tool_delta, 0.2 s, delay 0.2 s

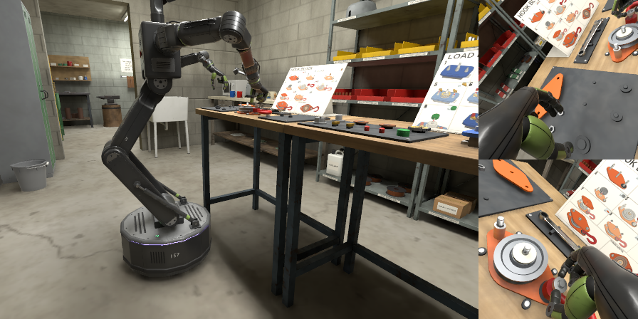R 91 92 1429, -8 99 8, 65 -1 76, 12, tips 18 28 107, 17 64 108, 6 45 63, -10 42 56, -22 42 51. L -134 -4 1797, 0 100 -1, -100 0 6, 51, tips 15 -14 125, 24 -79 125, 6 -80 126, -10 -40 66, -21 -39 60. Base. Camera 996, 0 26 96, 100 -1 0

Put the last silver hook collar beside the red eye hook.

R499500511500500500488t500505498i501493497m500499500r500500500l500500500 L500500500t500500500i500500500m500499500r500500500l500500500 B500500500
